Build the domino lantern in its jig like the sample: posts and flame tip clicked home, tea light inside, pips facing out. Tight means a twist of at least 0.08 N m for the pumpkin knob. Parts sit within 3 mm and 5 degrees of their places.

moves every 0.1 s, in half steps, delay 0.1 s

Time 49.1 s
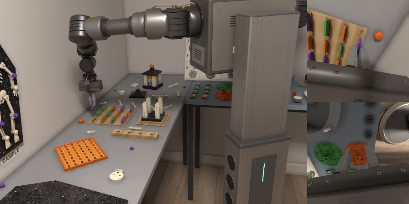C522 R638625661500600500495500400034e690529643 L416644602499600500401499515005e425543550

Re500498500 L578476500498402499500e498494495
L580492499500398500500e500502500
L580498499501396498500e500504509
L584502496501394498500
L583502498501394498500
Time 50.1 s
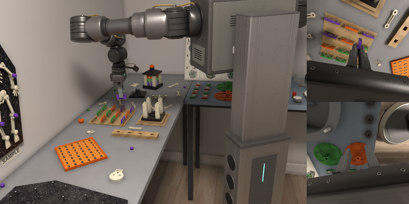C522 R638625661500600500495500400034e689529643 L455637601500600500497500400005e426545554

L583500498500394500500e517498553
L581500497499394497500e521494557
L578498500501398498500e525496559
L576500499500402500500e527492564
L561500498500420500500e526486557
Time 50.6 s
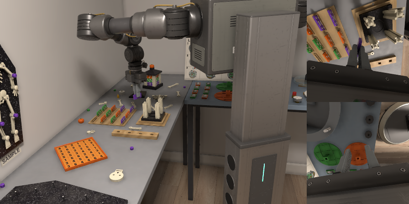C522 R638625661500600500495500400034e689529643 L475637601500600501576500435005e431544567

L543500499500444500500
L525498499499468497500
L510500498499486497500
hold
L498500499
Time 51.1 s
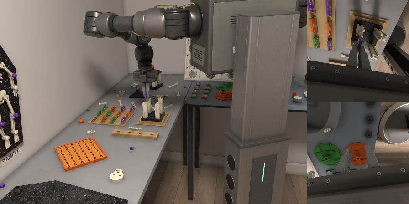C522 R638625661499600500495500400034e689529643 L485637601500600500596500473005e435543576

hold
hold
L500506500499498502500
L498516499
L498526499
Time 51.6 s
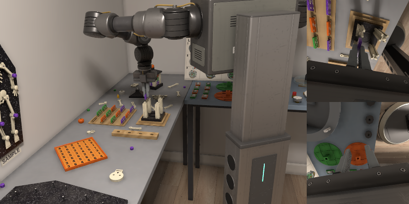C522 R638625661499600500495500400034e690529643 L484638601500600500596500474005e435543576

L498534499
L500546500
L500558500
L500564500
L500564500
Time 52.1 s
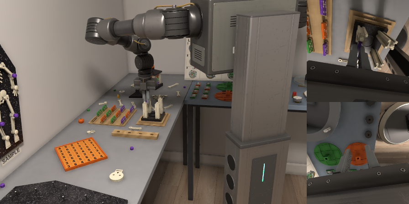C522 R638625661499600500495500400034e690529643 L484649601500600499597500474005e436550577

L500554500
L500540500
L500526500
L500518500
L500508500
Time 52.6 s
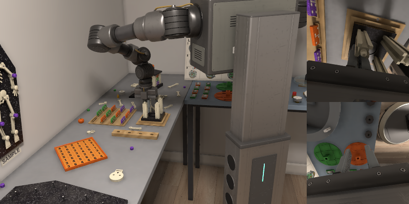C522 R638625661499600500495500400034e690529643 L484660601500600500597500474005e438558577

hold
hold
L500502500500500500511
hold
hold
L500500500
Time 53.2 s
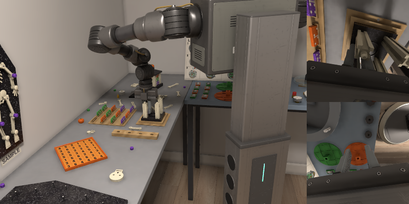C522 R638625661499600500495500400034e690529643 L484661601500600500597500474016e438559577

L501490498e500488504
L501474498
L500444500
L500408500
L500386500
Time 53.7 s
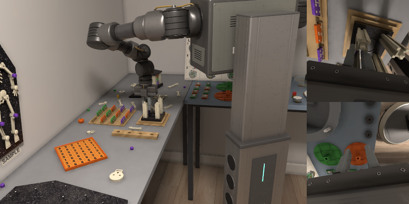C522 R638625661500600500495500400034e690529643 L484653601500600500597500474016e437555577

L500382500e492414498
L493406497e492424494
L477448493e485452475
L448506484e473496451
L415564474
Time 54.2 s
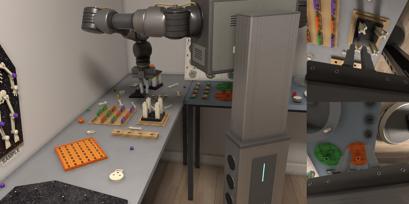C522 R638625661499600500495500400034e689529643 L482632600500600500597500474016e434538574

L390602465
L381620460
L397608466
L425578475
L459544489
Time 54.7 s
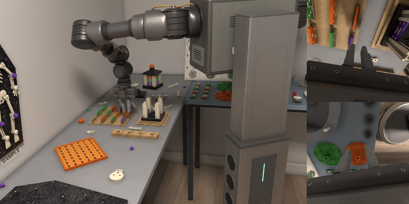C522 R637625661500600500495500400034e690529643 L457656592500600499597500474016e427550555

L484518497
L496504500502500501500
hold
L501500498
L501502498
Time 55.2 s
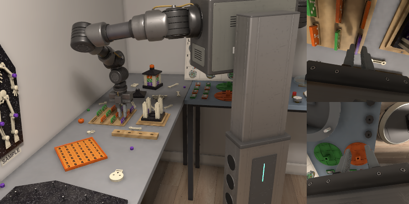C522 R638625661500600500495500400034e690529643 L453660591500600500596500474016e426552551

L500508500e503500508
L500516500
L500522500
L501522498
L500516500
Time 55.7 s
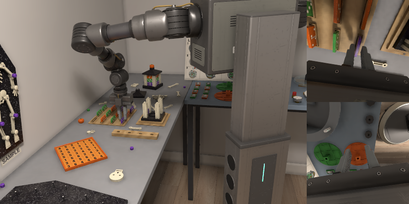C522 R638625661499600500495500400034e689529643 L453663591500600500597500474016e427553553

L500510500500500500484
L500506500
hold
hold
L500498500
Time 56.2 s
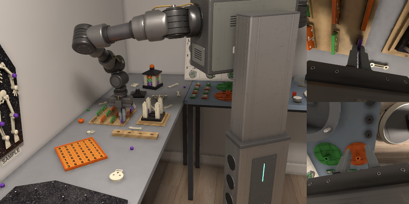C522 R638625661499600500495500400034e689529643 L453665591500600500597500474005e427554553

L500488500
L500474500
L500450500
L504428500
L517408502
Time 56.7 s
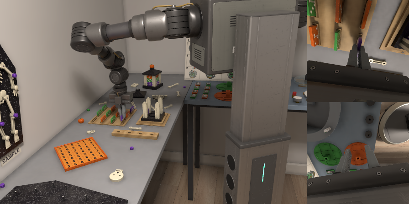C522 R638625661500600500495500400034e689529643 L453658591500600500597500474005e426552552

L536404504e496452503
L569412509
L603426512
L630450516
L639474516e555496633
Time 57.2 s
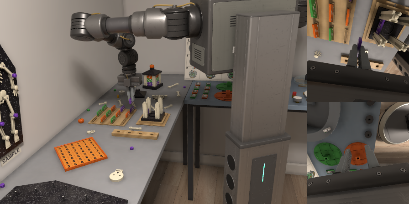C522 R638625661500600500495500400034e689529643 L469637593500600501597501474005e426542555

L637494515e569500642
L623502513
L595506510
L561508507
L529506501
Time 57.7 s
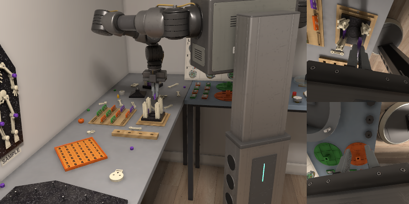C522 R638625662499600500495500400034e689529643 L496636596499600500596501474005e442543586

hold
hold
hold
hold
L499508502
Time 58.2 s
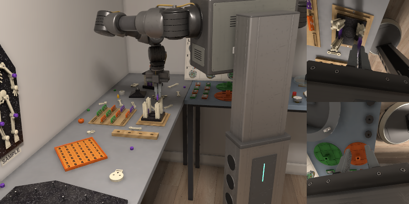C522 R638625661500600500495500400034e689529643 L500637596500600500597500474005e445544590

L499516502
L498526499
L498534499
L498548499
L500558500
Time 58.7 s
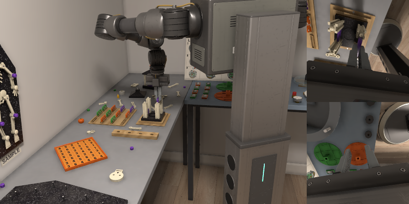C522 R638625661500600500495500400034e690529643 L500643596500600500596500474005e445548589

L500564500
L500564500
L500554500
L500540500e504524497
L500526500
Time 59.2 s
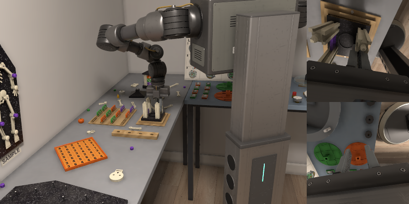C522 R638625661500600500495500400034e690529643 L500657596500600500596500474005e446560588

L500518500
hold
L500502500
hold
hold
L500502500500500500511
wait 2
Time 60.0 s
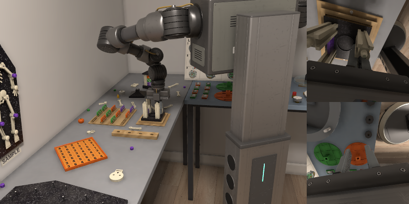C522 R638625661499600500495500400034e690529643 L500660596500600500596500474005e447562588

hold
hold
hold
L501490498
L501474498
L500444500
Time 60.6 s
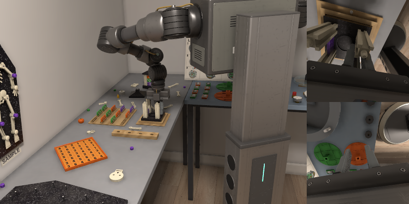C522 R638625661500600500495500400034e690529643 L500660596500600500597500474016e447562588

L499408502
L500394500
L501406498e494422508
L495434502
L484468510
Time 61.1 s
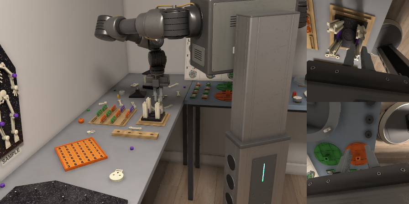C522 R638625661500600500495500400034e689529643 L500640596500600500597500474016e445547589

L465490525
L446498543
L429500555
L419502561
L412516566
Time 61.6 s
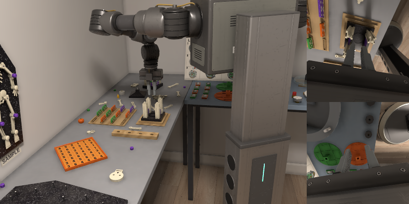C522 R638625661500600500495500400034e689529643 L490636604500600500596500474016e440542583

L410538567e486512478
L413570565e498530495
L419600561e509548509
L434604550
L452584535
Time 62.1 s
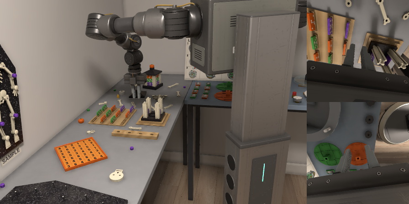C522 R638625661499600500495500400034e690529643 L469648620500600499597499474016e437547579

L474548521
L492520507
hold
hold
hold
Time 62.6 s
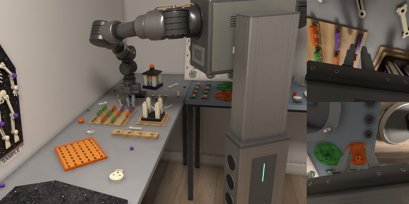C522 R638625661500600500495500400034e690529643 L462660625500600500596500474016e440554581

L502510501501500498500
L502518501
L502522501
L502520501
L502516501
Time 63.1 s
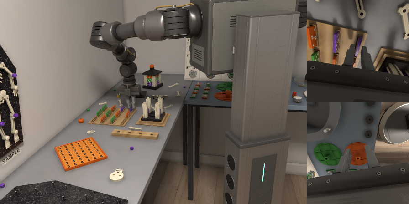C522 R638625661500600500495500400034e690529643 L462663625501600500596499474016e440556581

L500510500500500500484
L500504500
hold
hold
hold
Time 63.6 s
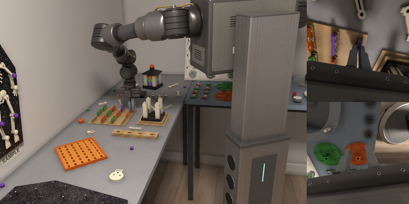C522 R638625661500600500495500400034e690529643 L462665625501600500596499474006e441557582

L500490500
L500478500
L500454500
L502436496500502500500e486456491
L507420490500512500500
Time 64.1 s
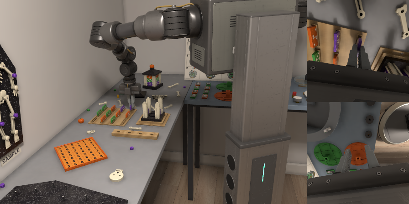C522 R638625661500600500495500400034e690529643 L462659625501600500596500474005e440555581

L517412479500526500500
L533410460500552500500
L546414442498576499500
L557432428498596499500e488452479
L563454421498602499500e494466488
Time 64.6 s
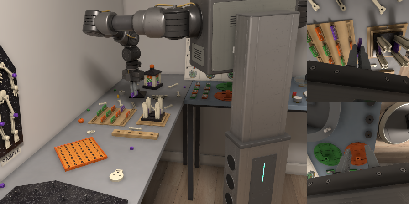C522 R638625661500600500495500400034e689529643 L470638616501600501578500438005e435541576

L566482419500608500500e499484497
L564502418500606500500
L562512423498600499500
L554514430497590501500
L540510449500568500500
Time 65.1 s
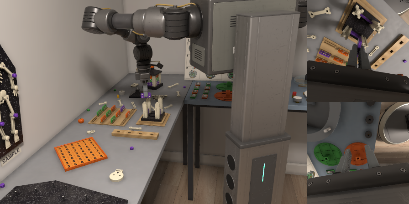C522 R638625661500600500495500400034e690529643 L485636597501600500501500400005e435538575

L527506467500544500500
L514502485500522500500
hold
hold
hold
L499508502
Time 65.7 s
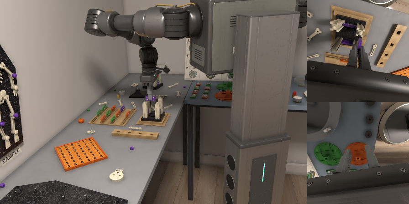C522 R638625661500600500495500400034e690529643 L490637591500600500473500404005e437541579

L499516502
L499526502
L499532502
L500546500e503528504
L498558499
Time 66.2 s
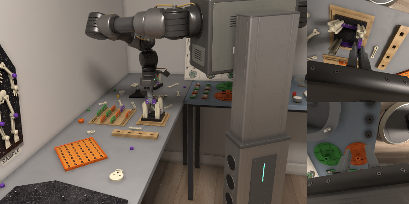C522 R638625661499600500495500400034e690529643 L490642591500600500474500404005e437545579

L498568499
L497566501
L497554501
L498540499
L498528499
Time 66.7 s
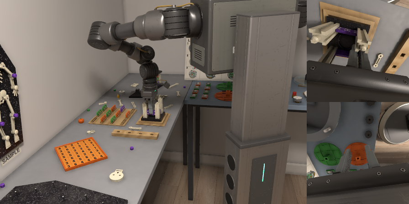C522 R638625661499600500495500400034e690529643 L490657591500600499473499404005e438555579

L498520499
L497510501
hold
hold
hold
